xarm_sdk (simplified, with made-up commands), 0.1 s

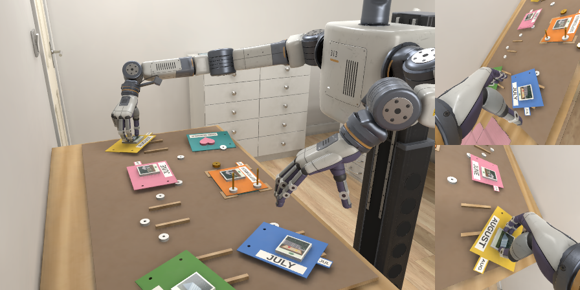R 674 -401 37, -8 3 -100, 59 81 -2, 39, tips 15 20 124, 24 74 125, 6 75 125, -10 41 62, -21 40 56. L 440 350 147, 1 0 -100, -83 56 0, 96, tips 15 12 123, 21 -106 124, 4 -106 125, -13 -107 122, -28 -104 102. Base. Camera 815 876 518, -31 -87 -39, -94 34 -2
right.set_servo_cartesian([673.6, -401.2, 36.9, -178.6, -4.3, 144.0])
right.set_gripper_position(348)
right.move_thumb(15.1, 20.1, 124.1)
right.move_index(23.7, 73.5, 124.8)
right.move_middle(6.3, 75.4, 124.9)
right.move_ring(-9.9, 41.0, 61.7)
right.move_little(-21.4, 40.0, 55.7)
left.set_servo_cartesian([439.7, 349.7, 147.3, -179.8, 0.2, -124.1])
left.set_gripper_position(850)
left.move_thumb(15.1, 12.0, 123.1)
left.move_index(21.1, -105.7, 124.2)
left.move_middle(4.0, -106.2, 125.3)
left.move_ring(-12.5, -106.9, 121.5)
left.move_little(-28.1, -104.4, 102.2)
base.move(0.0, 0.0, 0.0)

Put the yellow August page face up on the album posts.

right.set_servo_cartesian([673.6, -401.3, 38.5, -178.5, -4.4, 144.0])
right.set_gripper_position(215)
right.move_thumb(16.1, 29.1, 123.2)
right.move_index(23.6, 70.3, 124.8)
right.move_middle(6.3, 70.5, 124.3)
right.move_ring(-9.9, 41.7, 59.7)
right.move_little(-21.1, 40.4, 54.3)
left.set_servo_cartesian([440.0, 349.4, 147.3, -179.8, 0.2, -124.0])
base.move(0.0, 0.1, 0.0)
